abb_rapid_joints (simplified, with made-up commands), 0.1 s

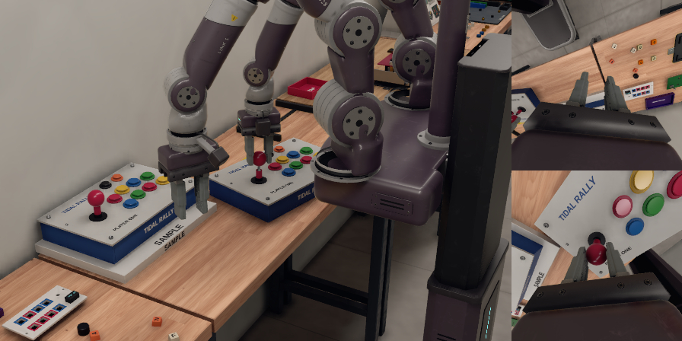R joints -17 19 50 87 0 24 -118, 401 -81 120, 0 0 -100, -70 -71 -1, 35. L joints 44 3 26 118 0 32 -75, 269 393 249, 0 0 -100, 50 87 0, 32. Torso joints 840. Base. Camera -410 1328 893, 45 -77 -44, -87 -50 -1
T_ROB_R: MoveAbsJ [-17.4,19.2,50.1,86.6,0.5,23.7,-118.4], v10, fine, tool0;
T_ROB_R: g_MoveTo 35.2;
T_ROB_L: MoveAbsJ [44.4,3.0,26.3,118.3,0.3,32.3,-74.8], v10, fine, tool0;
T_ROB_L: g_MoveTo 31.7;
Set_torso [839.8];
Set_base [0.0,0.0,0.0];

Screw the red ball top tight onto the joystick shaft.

T_ROB_R: MoveAbsJ [-17.4,19.4,50.2,86.5,0.5,23.4,-118.4], v20, fine, tool0;
T_ROB_R: g_MoveTo 0.1;
Set_base [0.1,-0.2,0.0];
